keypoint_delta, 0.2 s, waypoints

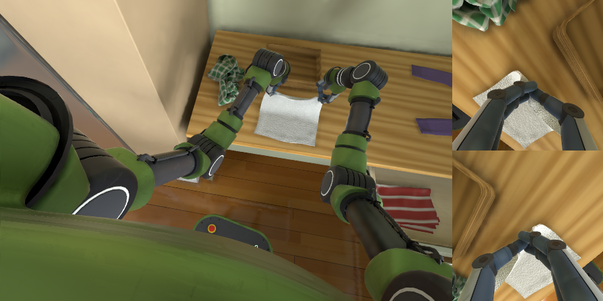R 389 684 551, 3 99 16, 51 13 -85, 0, tips 0 -9 142, 12 -6 144, -12 0 145. L 189 684 588, 3 98 17, 80 -12 58, 0, tips 0 11 143, 12 6 142, -12 -3 147. Base. Head 21 65. Camera 1543, 0 91 42, 100 0 0

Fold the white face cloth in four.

R489511465500501493499500493t500522487i500484489m500481488 L490511470500501493500501493t500475486i500512492m500526484 B500500500
